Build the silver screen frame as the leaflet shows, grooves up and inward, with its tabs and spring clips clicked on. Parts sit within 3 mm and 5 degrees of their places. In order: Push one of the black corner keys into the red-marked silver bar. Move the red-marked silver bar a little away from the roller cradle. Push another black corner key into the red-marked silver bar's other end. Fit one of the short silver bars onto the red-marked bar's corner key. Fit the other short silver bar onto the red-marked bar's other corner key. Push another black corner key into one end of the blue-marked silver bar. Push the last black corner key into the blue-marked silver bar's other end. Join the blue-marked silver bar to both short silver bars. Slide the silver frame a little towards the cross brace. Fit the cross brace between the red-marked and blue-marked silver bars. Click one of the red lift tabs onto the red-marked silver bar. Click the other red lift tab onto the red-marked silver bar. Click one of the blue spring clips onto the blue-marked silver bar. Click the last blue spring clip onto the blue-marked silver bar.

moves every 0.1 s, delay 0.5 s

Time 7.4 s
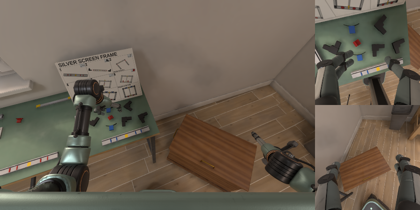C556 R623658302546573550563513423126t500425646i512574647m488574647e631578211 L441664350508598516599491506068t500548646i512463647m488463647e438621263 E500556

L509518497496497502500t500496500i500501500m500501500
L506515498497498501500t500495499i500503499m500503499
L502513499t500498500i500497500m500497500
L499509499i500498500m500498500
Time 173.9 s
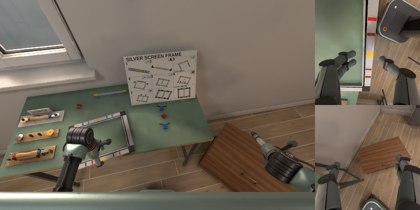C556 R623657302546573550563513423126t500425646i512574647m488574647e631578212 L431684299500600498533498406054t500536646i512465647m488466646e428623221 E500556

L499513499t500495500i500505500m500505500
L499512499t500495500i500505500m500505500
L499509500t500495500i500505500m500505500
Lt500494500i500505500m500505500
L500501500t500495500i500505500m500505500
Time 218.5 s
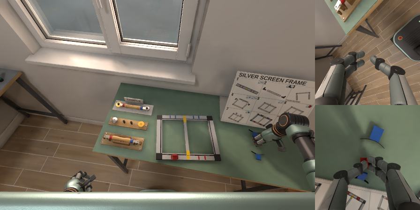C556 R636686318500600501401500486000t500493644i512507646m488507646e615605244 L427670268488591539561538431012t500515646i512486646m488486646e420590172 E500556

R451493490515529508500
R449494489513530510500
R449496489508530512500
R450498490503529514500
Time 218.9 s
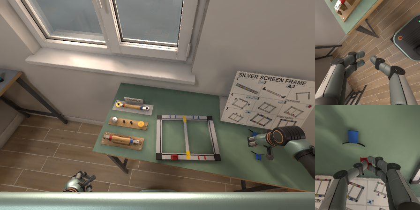C556 R620681314510595529402503521000t500493644i512507646m488507646e619599220 L427670268488591540561538431012t500515646i512486646m488486646e419590172 E500556

R450499490498529515500
R452501491494528515500
R454503493489528514500
R457504493485526513500
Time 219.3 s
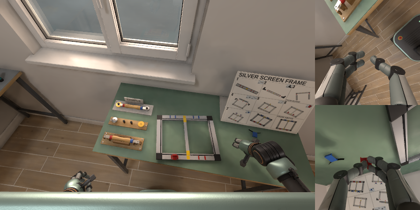C556 R599678309514589543421484559000t500493644i512507646m488507646e603609207 L427670268488591539561538431012t500515646i512486646m488486646e420590172 E500556

R461505494483524512500
R465505495483522511500
R474507496486517508500
R485510497490510504500
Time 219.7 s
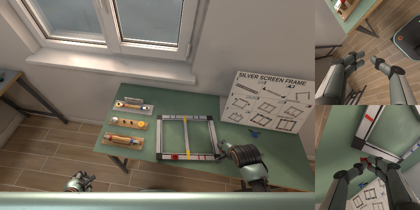C556 R578678305511594533458474587000t500493644i512507646m488507646e575620208 L427670268488591540561538431012t500515646i512486646m488486646e420590172 E500556

R493509498495505502500
R499506499
R501504499
hold
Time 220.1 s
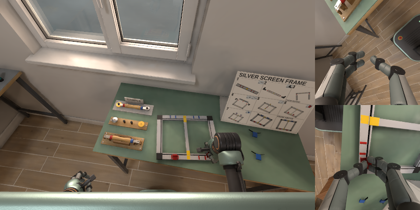C556 R563680302504599510491491599000t500493644i512507646m488507646e561624217 L428670268488591540561538431012t500515646i512486646m488486646e420590172 E500556

R500501500
hold
hold
hold
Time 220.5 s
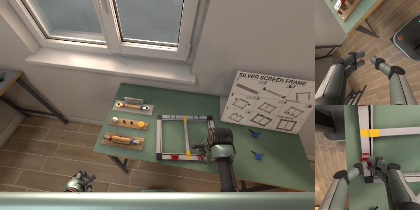C556 R559684300500600500501500600000t500493644i512507646m488507646e558625221 L428670268488591539561538431012t500515646i512486646m488486646e420590172 E500556

hold
hold
hold
R501500500
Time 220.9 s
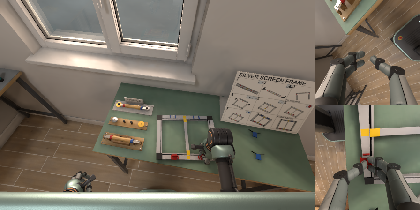C556 R559685300500600501501499600000t500493644i512507646m488507646e558625221 L428670268488591540561538431012t500515646i512486646m488486646e420590172 E500556

R502500500
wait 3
R500500499503501500500
R500501497507501500500
R500501496508501500500
R501501497507501500500
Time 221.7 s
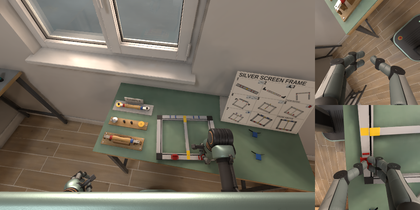C556 R559685301500600500501500600000t500493644i512507646m488507646e559625221 L428670268488591540561538431012t500515646i512486646m488486646e420590172 E500556

R501503498t500518491i500485493m500485493
R501505500502500501500
R500503502
R500501502499500500500
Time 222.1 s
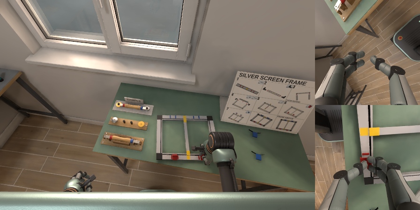C556 R559685300500600508502492600000t500493644i512507646m488507646e558623216 L428670268488591539561538431012t500515646i512486646m488486646e420590172 E500556

R500501503496500500500
R500502503493500500500
R500502503492500500500
R500502502493500500500
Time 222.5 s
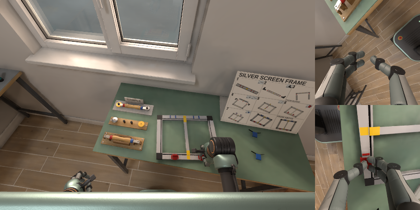C556 R559686300499599512503488599000t500493645i512507646m488507646e559623214 L428670268488591540561538431012t500515646i512486646m488486646e420590172 E500556

R500502501495500500500
R501503500
R501505500
R501507500
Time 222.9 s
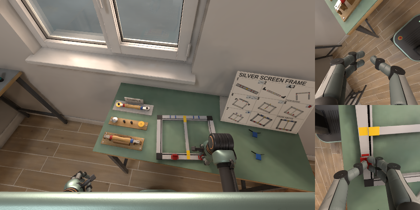C556 R559687301500600504503496600000t500493645i512507646m488507646e559624220 L428670268488591540561538431012t500515646i512486646m488486646e420590172 E500556

R501509500
R501511500
R500512500t500519490
R500512500
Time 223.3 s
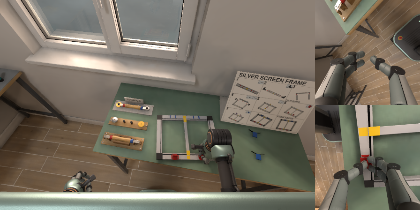C556 R559688301500600500503500600000t500493645i512507646m488507646e560625223 L428671268488591540561538431012t500515646i512486646m488486646e420590172 E500556

hold
hold
R501511500t500510496i500493497m500493497
R501509500t500501500i500499500m500499500
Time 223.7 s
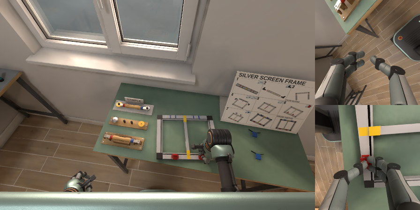C556 R560688302500600500503500600000t500493644i512507646m488507646e560625223 L428671269488591540561538431012t500515646i512486646m488486646e420590173 E500556

R501507500t500498500i500502500m500501500
R500505500t500497500i500503500m500503500
R500503500t500496500i500504500m500504500
R500501499t500496501i500505501m500505501
R500500499t500495501i500505501m500505501
R500498500i500505501m500505501
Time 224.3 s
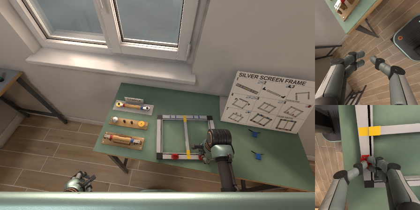C556 R560688302500600500503500600000t500492644i512507646m488507646e560625223 L428671269488591540561538431012t500515646i512486646m488486646e420590173 E500556

R500498500t500496501i500504501m500505501
R501498500m500502500
Rm500501500
R500499500
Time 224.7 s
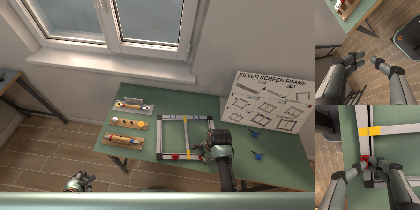C556 R559688301500600499503501600003t500489644i512510645m488510645e559625222 L428670268488591540561538431012t500515646i512486646m488486646e420590172 E500556

hold
hold
R501493500
R503486500501499500500
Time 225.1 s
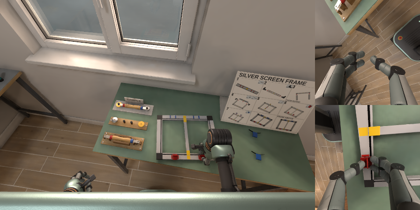C556 R559688301500600500503500600011t500485645i512514646m488514646e559625222 L428670268488591540561538431012t500515646i512486646m488486646e420590172 E500556

R512481499504490498500
R523479498508480496500
R531483498510474494500
R534489498510472493500
R536492498510470491500
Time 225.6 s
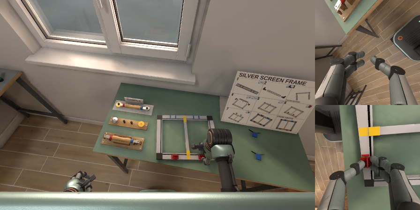C556 R559685301500600500502500600012t500485645i512514646m488514646e560625222 L428670268488591540561538431012t500515646i512486646m488486646e420590172 E500556

R535494499510471490500
R535497499509471488500
R535499499509472487500
R533501499508473486500
